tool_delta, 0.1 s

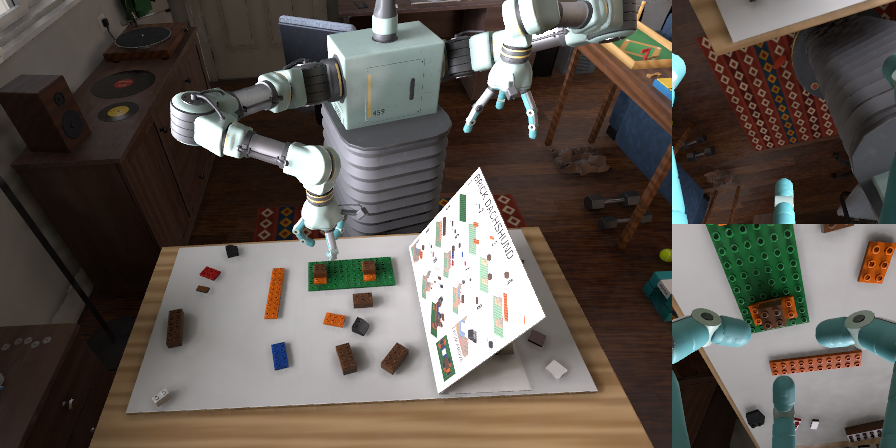R -66 758 734, 0 100 0, -65 0 -76, 51, tips 0 -34 135, 29 16 135, -29 16 135. L 358 553 923, 0 100 0, -96 0 -26, 142, tips 0 82 147, 71 -41 147, -71 -41 147. Base. Camera 906, -4 68 73, 100 5 0

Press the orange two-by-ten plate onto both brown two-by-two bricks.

R463549534499500544501t500500499i500500500m500500500 L500500500500500500500 B500500500
